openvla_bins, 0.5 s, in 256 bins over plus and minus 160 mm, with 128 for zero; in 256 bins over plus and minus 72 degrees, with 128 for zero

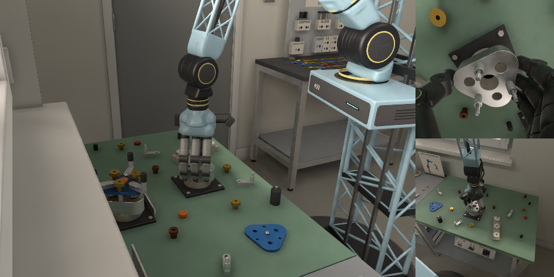R -30 76 1087, -2 92 40, -7 40 -92, 89, tips 0 -58 176, 30 54 178, 0 54 178, -30 54 178. Base. Camera 562, 2 -92 -40

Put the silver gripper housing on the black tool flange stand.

128 131 130 128 128 128 123 128 119 130 128 139 129 128 132 129 128 138 129 128 128 128
